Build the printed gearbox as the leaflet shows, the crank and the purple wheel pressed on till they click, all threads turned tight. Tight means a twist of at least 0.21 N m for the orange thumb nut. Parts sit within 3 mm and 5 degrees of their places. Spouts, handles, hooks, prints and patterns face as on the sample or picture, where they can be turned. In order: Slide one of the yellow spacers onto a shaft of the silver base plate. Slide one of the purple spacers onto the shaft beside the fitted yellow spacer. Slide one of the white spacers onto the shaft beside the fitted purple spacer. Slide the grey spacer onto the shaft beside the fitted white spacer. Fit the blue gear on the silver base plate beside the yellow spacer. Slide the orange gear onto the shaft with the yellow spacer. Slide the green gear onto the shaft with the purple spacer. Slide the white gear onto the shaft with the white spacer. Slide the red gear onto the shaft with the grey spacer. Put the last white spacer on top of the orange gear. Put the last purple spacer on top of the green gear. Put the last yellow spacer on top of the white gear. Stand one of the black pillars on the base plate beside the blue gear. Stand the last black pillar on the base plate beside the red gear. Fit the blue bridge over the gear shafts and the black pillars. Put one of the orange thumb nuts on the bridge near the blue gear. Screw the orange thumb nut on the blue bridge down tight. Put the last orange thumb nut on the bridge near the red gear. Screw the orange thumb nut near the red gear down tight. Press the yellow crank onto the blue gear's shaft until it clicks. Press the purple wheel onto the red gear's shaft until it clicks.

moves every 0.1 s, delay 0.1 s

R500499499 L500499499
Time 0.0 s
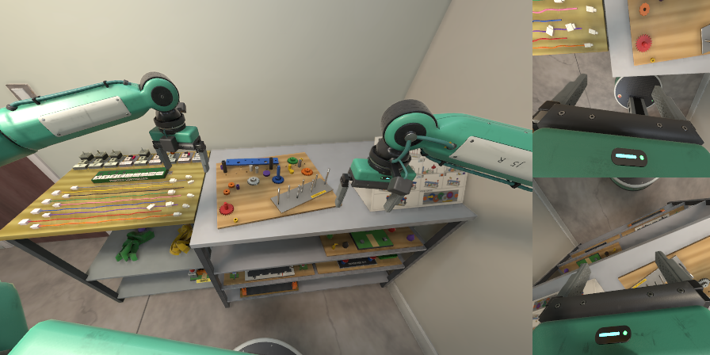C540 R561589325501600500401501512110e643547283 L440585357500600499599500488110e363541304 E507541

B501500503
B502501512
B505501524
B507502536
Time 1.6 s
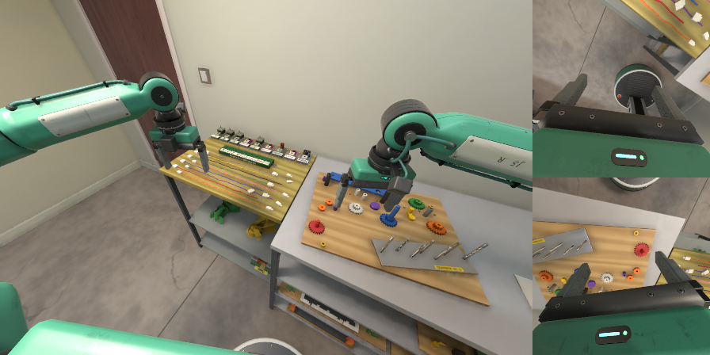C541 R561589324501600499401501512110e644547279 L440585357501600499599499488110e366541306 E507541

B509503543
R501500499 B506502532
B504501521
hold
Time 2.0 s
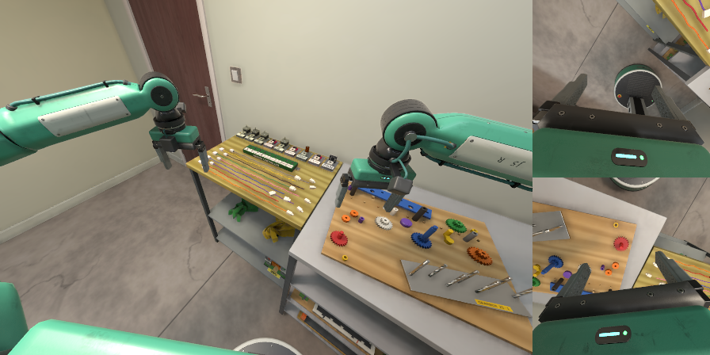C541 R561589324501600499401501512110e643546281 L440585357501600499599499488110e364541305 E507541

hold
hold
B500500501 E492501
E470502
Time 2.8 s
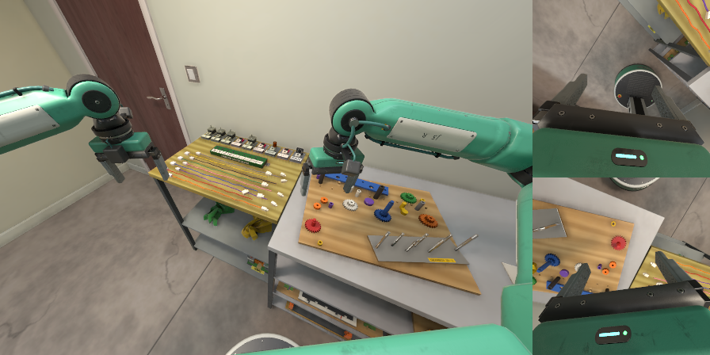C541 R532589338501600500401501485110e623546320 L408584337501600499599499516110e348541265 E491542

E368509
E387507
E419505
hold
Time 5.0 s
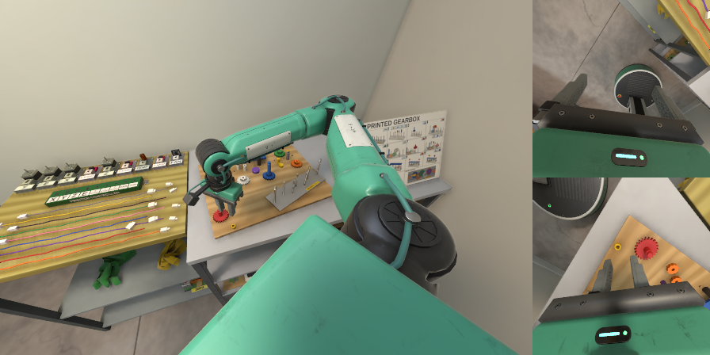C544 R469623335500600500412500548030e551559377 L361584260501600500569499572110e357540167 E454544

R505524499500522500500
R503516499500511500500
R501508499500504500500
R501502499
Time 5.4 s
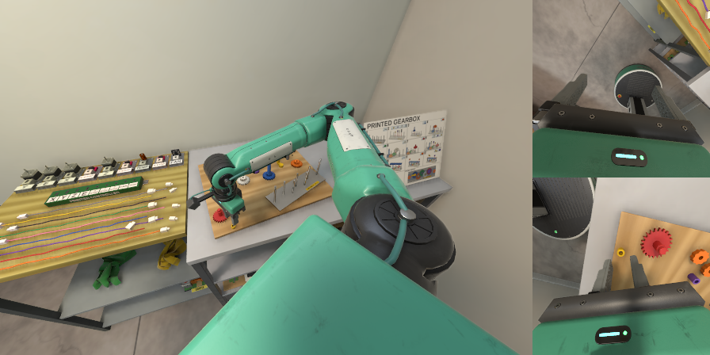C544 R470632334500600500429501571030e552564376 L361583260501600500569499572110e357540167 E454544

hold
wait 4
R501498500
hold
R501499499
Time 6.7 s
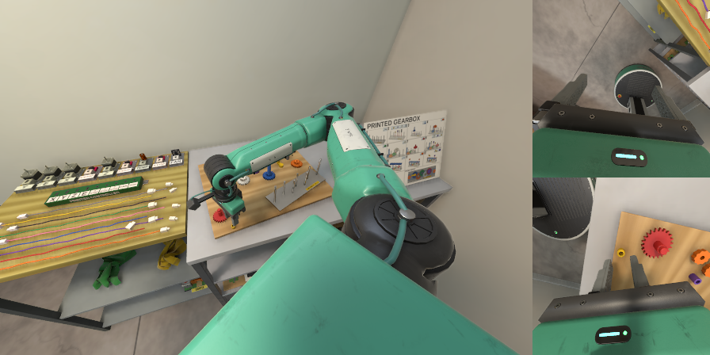C544 R470634334500600500429500571030e552565376 L361583260501600500569499572110e357540167 E454544

R501519499
R501515499
R501511499
R501506500
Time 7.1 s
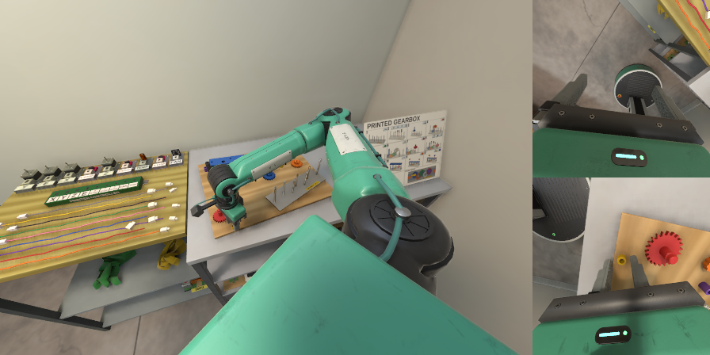C544 R471641334500600500430500571030e552569376 L361583260501600500569499572110e357540167 E454544

R501503500
hold
hold
R500499499500500500470
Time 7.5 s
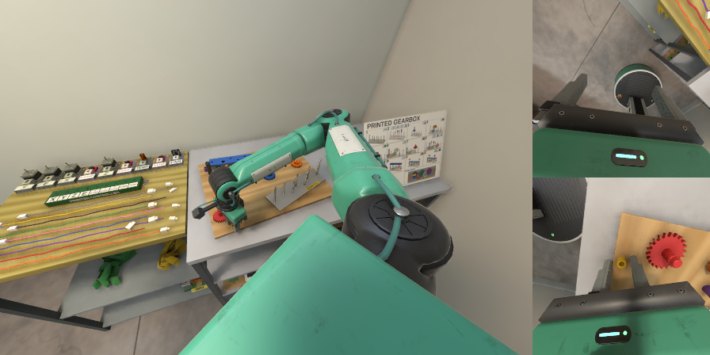C544 R471643334500600500430500571030e552569376 L361583260501600500569499572110e357540167 E454544

hold
hold
hold
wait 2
R501489499
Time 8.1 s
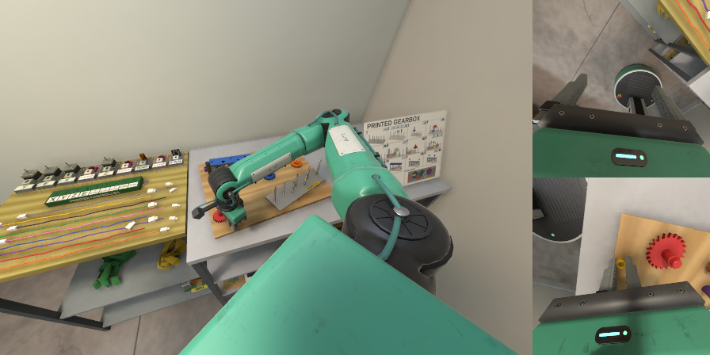C544 R470643334500600500430500571014e552569376 L361583260501600500569499572110e357540167 E454544

R502478500
R502465500e503482501
R503457501500502500500
R511455506500508500500
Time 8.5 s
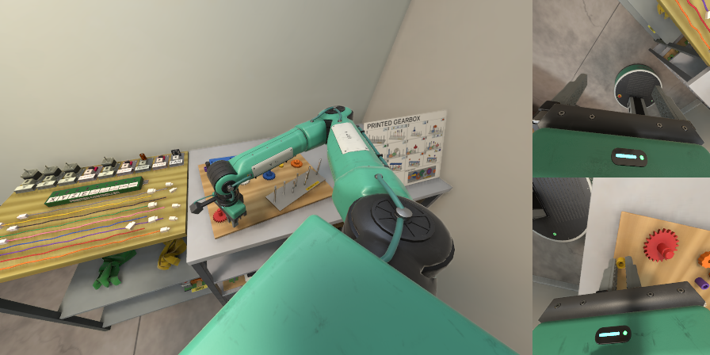C544 R471635334500600500430500571014e553565376 L361584260501600500569499572110e357540167 E454544

R521460513500516499500
R531471521500525499500
R538483527500532500500
R541491529500535500500
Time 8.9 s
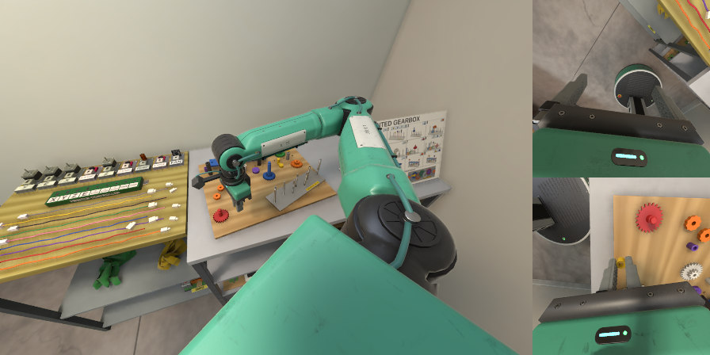C544 R480618341500600500453500588014e571559372 L361584260501600500569499572110e357540167 E454544

R542494529500535499500
R541494529500535499500
R541494529500535500500
R541494529500535500500
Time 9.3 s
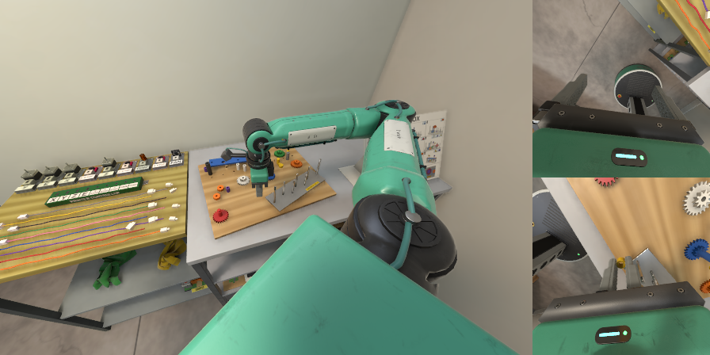C544 R498615354500600499503501600014e593559362 L361584260501600500569499572110e357540167 E454544

R542494529500536499500
R542494529501536499500
R541494529501534499500
R536499526500531500500
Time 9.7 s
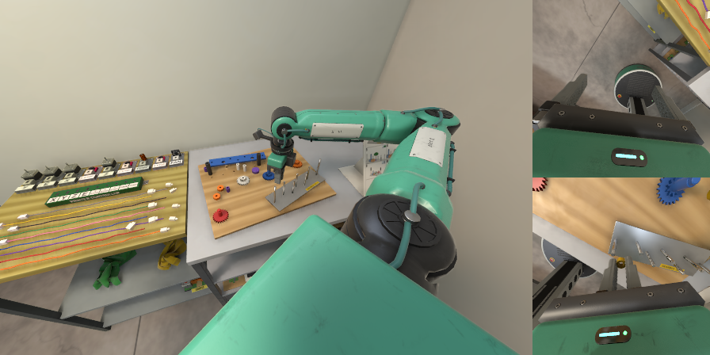C544 R513613365500600500547500588014e606559353 L361584260501600500569499572110e356540167 E454544

R529505521500526500500e517503482
R518510512501516500500e509505490 Le499502502
R508511504
R501506500500501500500
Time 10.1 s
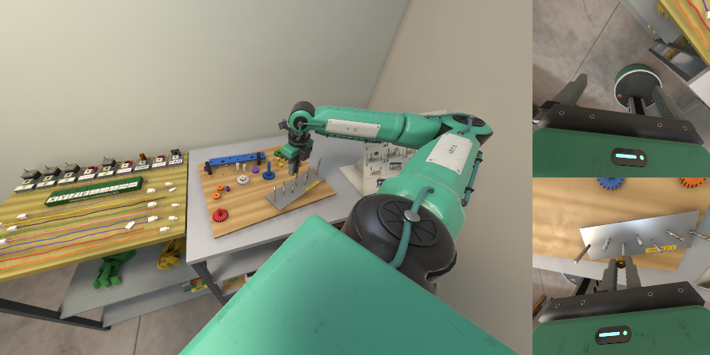C544 R526615374500600500576500565014e614559344 L361583260501600500569500572110e356541168 E454544

hold
hold
hold
hold
hold
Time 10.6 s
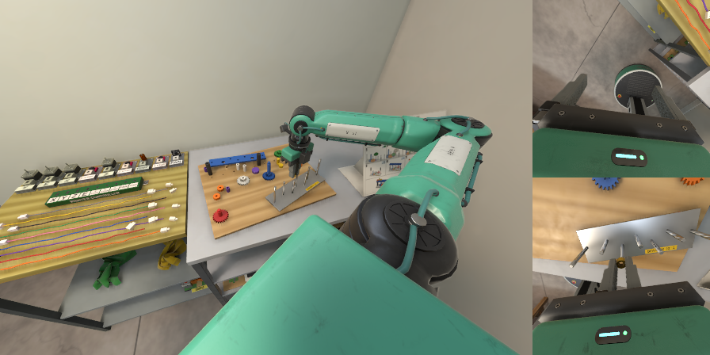C544 R526617374500600500577500564014e614560344 L361584260501600500569500572110e356541167 E454544

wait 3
R502504497
R504510495501500499500
R504512496
R502511498
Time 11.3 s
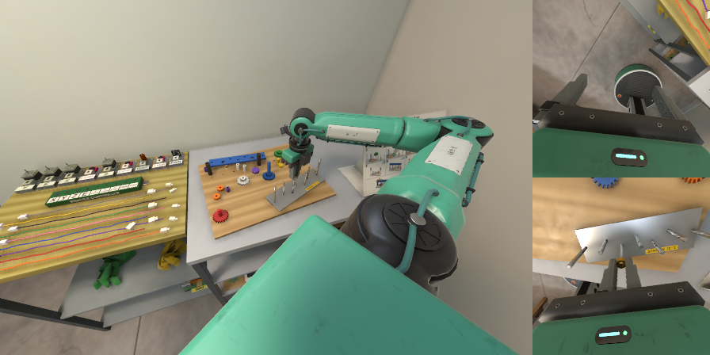C544 R527619373500600500577500564014e615560343 L361584260501600500569500572110e356541167 E454544

R501511499
R500512499
R500519499
R500527499
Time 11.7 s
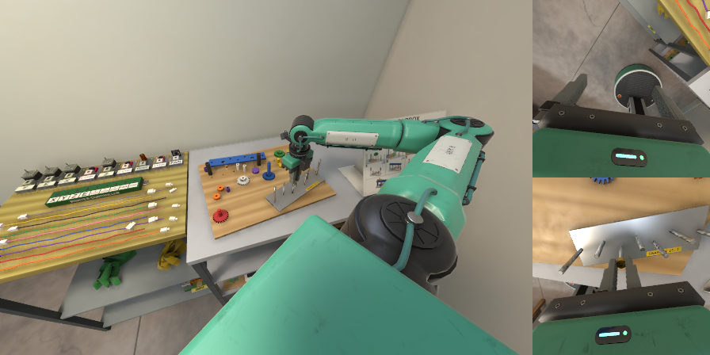C544 R527625373501600500577499564014e615560344 L361584260501600500569500572110e356541167 E454544

R500530499
R500527499500500500500
R500520499
R500513499
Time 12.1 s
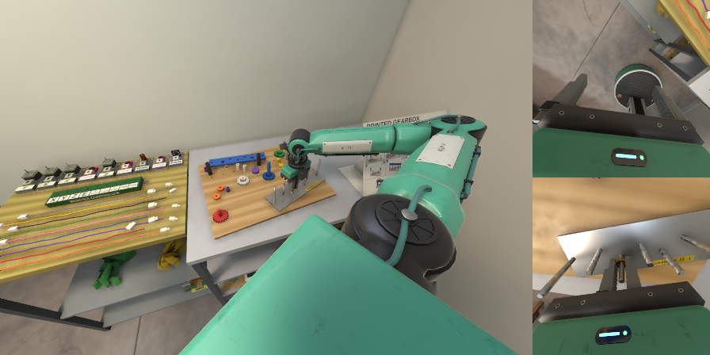C544 R527637373501600500577499564014e613560346 L361584260501600500569500572110e356541167 E454544

R500507499
hold
hold
hold
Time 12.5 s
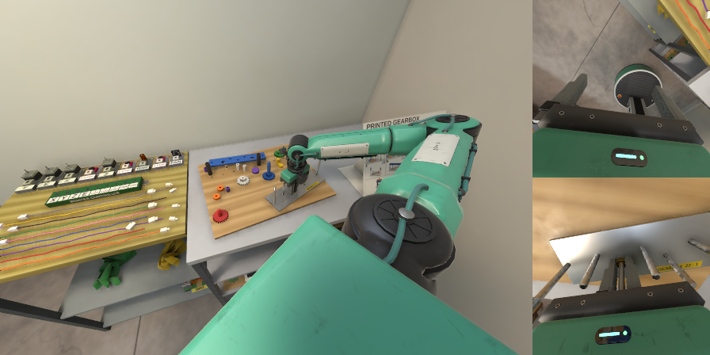C544 R527641373501600500577499564014e612560346 L361584260501600500569500572110e356541167 E454544

R500499499500500500510
hold
hold
hold
R501493499
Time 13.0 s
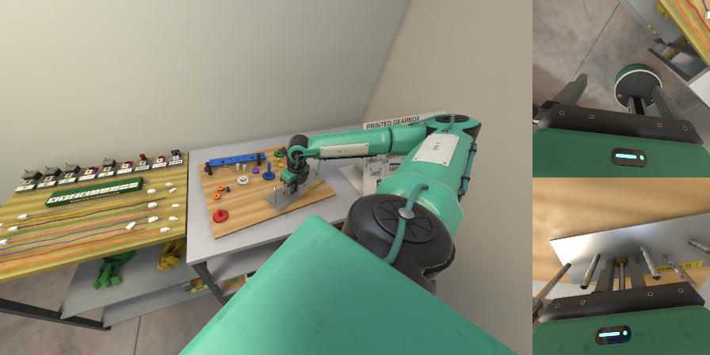C544 R527641373501600500577499564024e612560347 L361584260501600500569500572110e356541167 E454544

R501484499
R500472498
R500460498
R495456499500500500506
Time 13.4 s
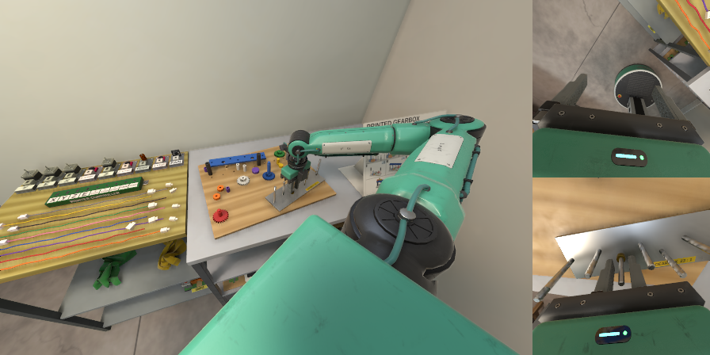C544 R527635373501600500577499564024e613560345 L361584260501600500569500572110e356541167 E454544

R486459500500499500500
R473472501
R460491502500499500500
R451505503500499500500
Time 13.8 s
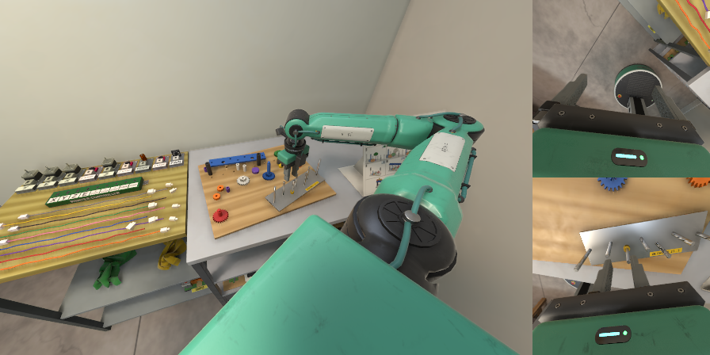C544 R521619374501600500576499565030e610559348 L361584260501600500569500572110e356541168 E454544

R449510503500498500500
R450509502
R451508501500499500500e451500529 Le500500502
R450508502500499500500e450499526
